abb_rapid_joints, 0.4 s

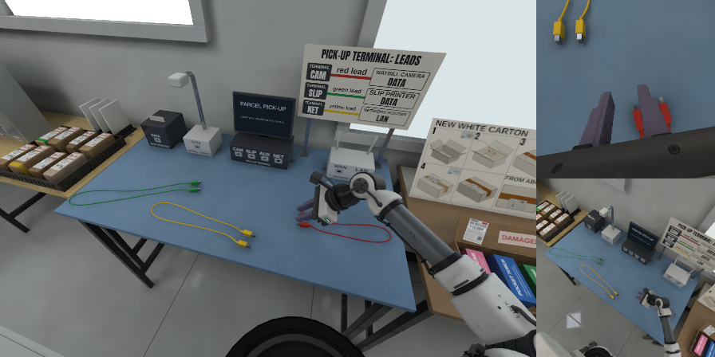R joints 72 77 -91 117 -73 66 -58, 668 46 83, 2 64 -76, 99 8 10, 28. Torso joints 631. Base. Camera 248 24 626, 69 21 -69, 29 -96 0
MoveAbsJ [72.2,77.4,-91.1,116.7,-72.6,66.2,-57.7], vmax, fine, tool0;
g_MoveTo 27.7;
Set_torso [630.8];
Set_base [0.0,0.0,0.0];

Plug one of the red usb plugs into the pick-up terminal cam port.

MoveAbsJ [71.0,75.0,-89.9,105.3,-63.2,75.1,-68.8], vmax, fine, tool0;
